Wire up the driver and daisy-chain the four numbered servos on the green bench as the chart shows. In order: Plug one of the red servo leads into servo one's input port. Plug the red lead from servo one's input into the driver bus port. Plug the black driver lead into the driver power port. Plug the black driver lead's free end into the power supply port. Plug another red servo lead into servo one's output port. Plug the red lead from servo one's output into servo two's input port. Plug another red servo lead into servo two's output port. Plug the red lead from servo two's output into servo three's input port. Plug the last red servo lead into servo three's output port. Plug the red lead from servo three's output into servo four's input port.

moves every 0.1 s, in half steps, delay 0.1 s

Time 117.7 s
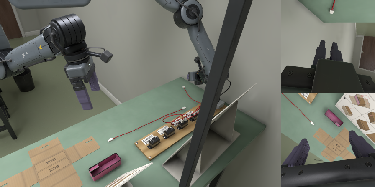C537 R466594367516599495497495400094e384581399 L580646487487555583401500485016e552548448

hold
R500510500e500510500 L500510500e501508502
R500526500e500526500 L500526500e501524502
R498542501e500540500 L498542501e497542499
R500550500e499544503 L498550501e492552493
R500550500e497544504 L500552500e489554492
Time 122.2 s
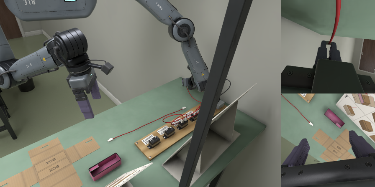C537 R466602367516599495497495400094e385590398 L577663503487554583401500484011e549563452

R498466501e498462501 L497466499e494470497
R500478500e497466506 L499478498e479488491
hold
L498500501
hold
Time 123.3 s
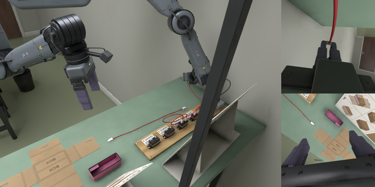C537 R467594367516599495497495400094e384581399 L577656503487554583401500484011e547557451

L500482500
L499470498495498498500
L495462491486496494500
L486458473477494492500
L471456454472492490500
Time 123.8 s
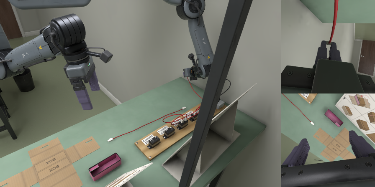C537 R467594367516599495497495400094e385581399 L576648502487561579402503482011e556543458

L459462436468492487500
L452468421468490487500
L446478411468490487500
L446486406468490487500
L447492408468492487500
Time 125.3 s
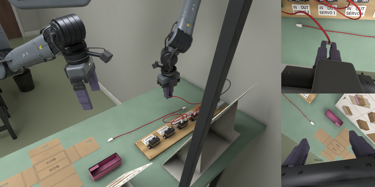C537 R467594367516599495497495400094e385581399 L538641428510599500413509452011e564517473

L459514402469492485500
L461516401467492486500
L463522404468492487500
L466528405468492487500
L467534407467492486500
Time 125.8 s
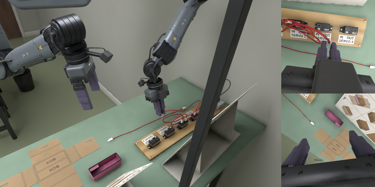C537 R467594367516599495497495400094e385581399 L528646401524593473418504443011e562531462

L475542427473494487500
L485548454479496491500e470552457
L494544476487498493500
L499536489494500497500
L500526500
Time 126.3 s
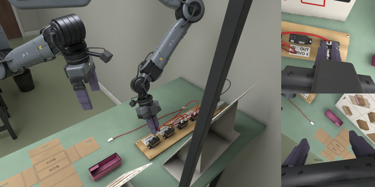C537 R466594366516599495497495400094e385581399 L523657387533584458421500438011e554546451

L502514504
hold
L500500500
hold
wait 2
L500506500
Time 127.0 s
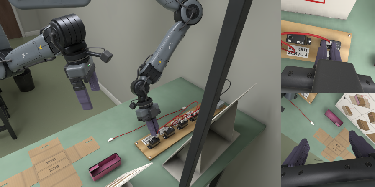C537 R467594367516599495497495400094e385581399 L523660387533584457421500439011e553548451

L500510500
L500510500
L501508502
L499508503
L498510505
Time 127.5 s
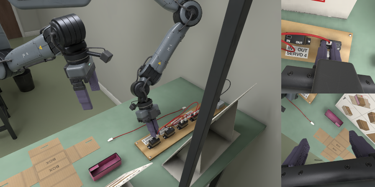C537 R467594367516599495497495400094e385581399 L523661387533584457421500439011e552549450

L498512505
L498514505
hold
hold
L498514508
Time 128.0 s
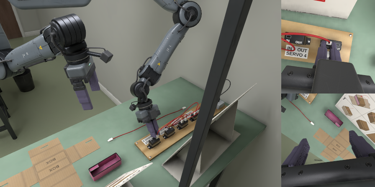C537 R467594366516599495497495400094e385581399 L523662387534583456421500439011e551550450

L497516511
L495516512
L495516512
hold
L496516509
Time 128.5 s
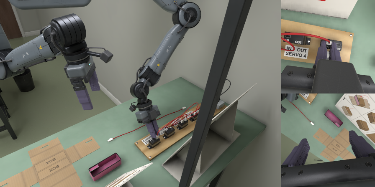C537 R467594366516599495497495400094e385581399 L523663387534583455421499438011e551551450

L497510506
L499506503
L498502501
L500502500
hold
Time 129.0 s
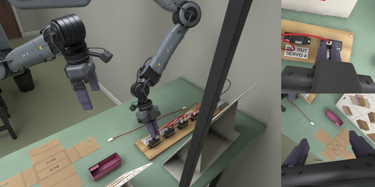C537 R467594367516599495497495400094e385581399 L523663387534584457421500439011e551550450

L500500500
hold
hold
L500502500500500500510
L500502500500500500505
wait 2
L498496501
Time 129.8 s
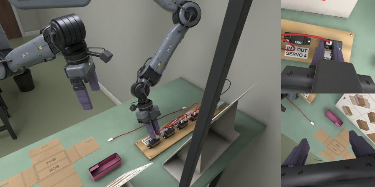C537 R467594367516599495497495400094e385581399 L523663387533584457421500439021e551550450

L496488505
L494484510502498504500
L490482512501494511500
L489482513503488519500
L484484513504482525500e514478518
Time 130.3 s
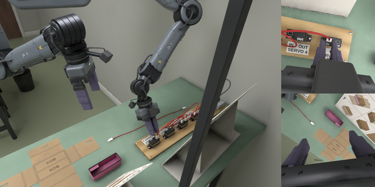C537 R466594367516599495497495400094e385581399 L522660389531585458422498437016e553548453

L484486513503480528500
L482486514504480529500
L480486517505480531500
L481486515505480531500
L478490514505480531500
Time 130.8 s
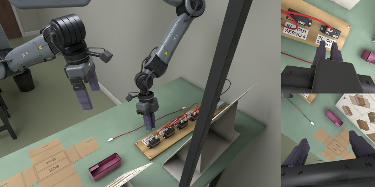C537 R466594367516599495497495400094e384581399 L517655393514593466438482424016e556543458

L478492514504480529500
L475492513504480529500
L475494513504480529500
L473496514504482529500
L473498512505482531500
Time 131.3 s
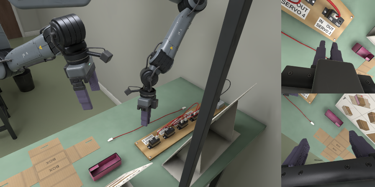C537 R467594367516599495497495400094e384581399 L511653397494595471461471413016e558539461

L473498510505480531500
L473500510504480529500
L472502510504480529500
L472502510504480529500
L473504510504480529500
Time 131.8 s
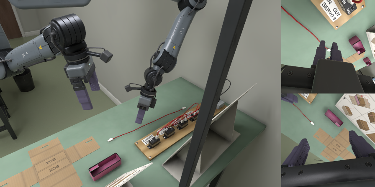C537 R467594367516599495497495400094e384581399 L503653400472592472487467406016e558539464

L472506506504482529500e491514518
L472506506504482529500e478534539
L472506506504480529500e466544556
L477508508504480529500e460548557
L477510503504480529500e456548550
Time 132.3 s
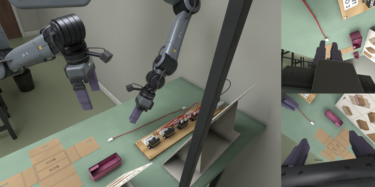C537 R467594367516599495497495400094e384581399 L495654402453582469513472405016e554545472

L479510502504480529500e453548543
L478512501504480529500e452546537
L479514500504480529500e450546529
L478514498504480529500e449544523
L480514497504480529500e449540515
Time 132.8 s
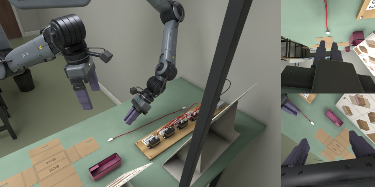C537 R467594367516599495497495400094e385581399 L489657402438568461538483409016e541558484

L482514496504480529500e452538507
L486516494504482525500e457534500
L487518493504486520500e467528493
L492516493502490512500e477522490
L495510496501496506500e485514492
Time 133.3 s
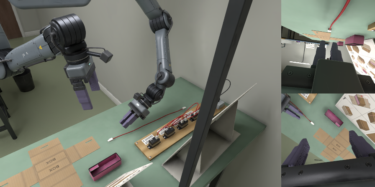C537 R466594367516599495497495400094e384581399 L485661401430553452556499417016e529568485

L497506499e491508496
L499502498
hold
hold
hold
L492504493499500498504
